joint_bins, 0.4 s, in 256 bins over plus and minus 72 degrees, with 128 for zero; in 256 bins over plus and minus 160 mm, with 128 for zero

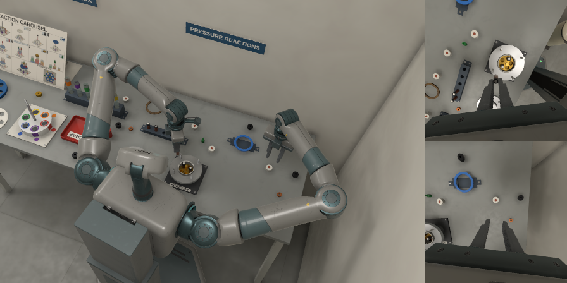R joints 120 55 -105 110 -71 94 -124, 537 -321 201, -1 0 -100, -4 -100 0, 36. L joints 115 26 -93 132 112 -82 51, 392 69 170, 1 1 -100, -79 -62 -1, 14. Torso joints 586. Base. Camera -421 -423 1623, 52 21 -83, 46 -89 6

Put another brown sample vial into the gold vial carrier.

128 128 128 128 128 128 128 72 129 120 126 131 126 134 145 17 128 128 128 128
